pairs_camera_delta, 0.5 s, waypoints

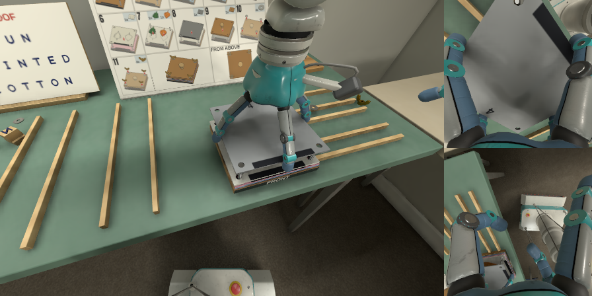R 342 -12 201, 0 64 77, -67 57 -48, 42, tips 0 -28 111, 93 0 111, 0 27 111, -96 0 109. L 73 -33 317, 0 64 77, 28 73 -62, 126, tips 0 84 116, 85 0 116, 0 -84 116, -85 0 115. Base. Head 0 50. Camera 1075, 0 -64 -77

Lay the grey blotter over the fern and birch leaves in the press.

R: position x=+0 y=+0 z=+0 thumb thumb_x=+0 thumb_y=+0 thumb_z=+0 index index_x=+4 index_y=+0 index_z=-4 middle middle_x=+0 middle_y=+0 middle_z=+0 ring ring_x=+0 ring_y=+0 ring_z=+0 | L: position x=+0 y=+0 z=+2 rotation rx=+0.0 ry=-0.3 rz=-0.4 thumb thumb_x=+0 thumb_y=-2 thumb_z=+2 index index_x=-4 index_y=-1 index_z=+2 middle middle_x=+0 middle_y=+5 middle_z=+3 ring ring_x=+4 ring_y=-1 ring_z=+2 | base forward=+0 left=+0 turn_left=+0.0 | head pan=-0.1 tilt=+0.0
